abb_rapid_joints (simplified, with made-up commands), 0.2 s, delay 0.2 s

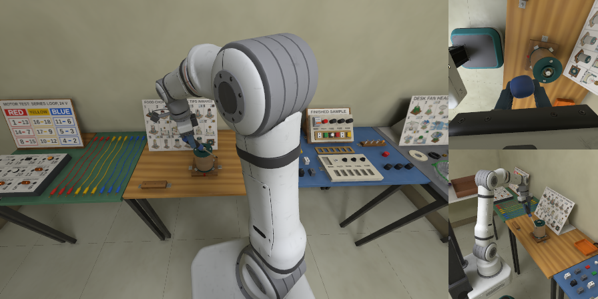R joints -24 13 103 -9 67 -67, 498 158 275, 0 -15 -99, 100 7 -1, 33. Torso joints 477. Base. Camera 4 133 710, 69 -15 -71, -21 -98 0
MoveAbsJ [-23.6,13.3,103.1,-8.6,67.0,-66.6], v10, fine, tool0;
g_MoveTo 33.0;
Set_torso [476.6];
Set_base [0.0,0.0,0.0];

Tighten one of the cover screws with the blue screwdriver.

MoveAbsJ [-12.6,10.5,98.2,8.8,70.5,-83.9], v400, fine, tool0;
g_MoveTo 0.3;
